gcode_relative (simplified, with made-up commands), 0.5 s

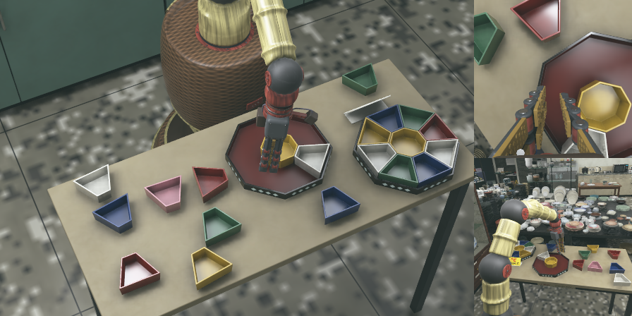R 612 -245 889, 2 -14 -99, -80 59 -10, 22. Camera 1572 -972 2439, -51 34 -79, 56 83 -1

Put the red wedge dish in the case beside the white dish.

G91 G1 X-27.6 Y-79.1 Z-5.2 A-7.1 B11.2 C31.4 S22.0
